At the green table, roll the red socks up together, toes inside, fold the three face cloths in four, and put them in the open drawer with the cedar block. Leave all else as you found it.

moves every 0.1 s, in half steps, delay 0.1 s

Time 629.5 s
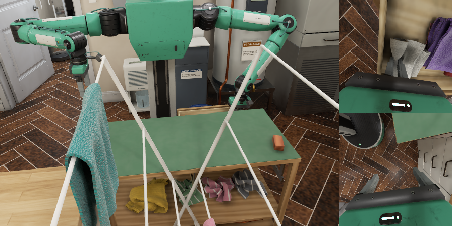C531 R400631519501600500508500400100e324578573 L581707566490600499401490491011e643593611

L502500502501500496510
hold
L498498502500500498496
L496498501
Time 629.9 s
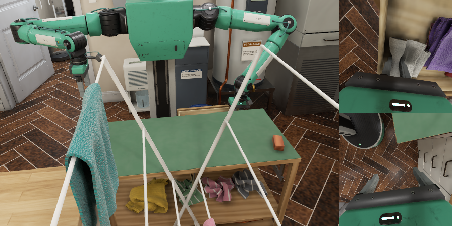C531 R400631519501600500508500400100e324578573 L581707566492600500401492491019e643593610

L496500501498500500503
L498500502
L498498502500500500504
hold
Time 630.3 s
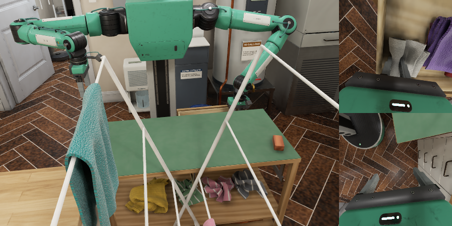C531 R400631519501600500508500400100e324578573 L581707566492600499401492491026e643593610

L498498500500500500504
L498498502
L498498502500500500504
L498496502
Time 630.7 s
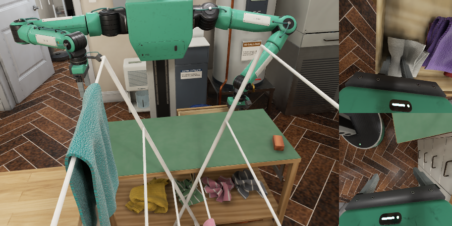C531 R400631519501600500508500400100e324578573 L580707566492600500401492491034e643594610

L498494502
L498490502
L498486502500500500504
L498480502
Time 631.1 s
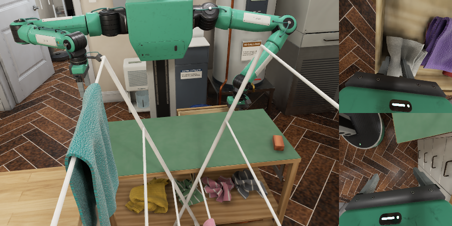C531 R400631519501600500508500400100e324578573 L580705566492600500401492491038e643593610

L496474501
L496468501
L498466502
L500478502
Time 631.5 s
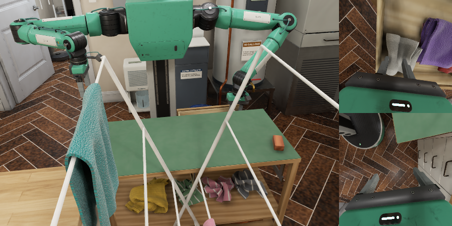C531 R400631519501600500508500400100e324578573 L579698566492600500401492491038e644590613

L498492502500500500503
hold
hold
hold
hold
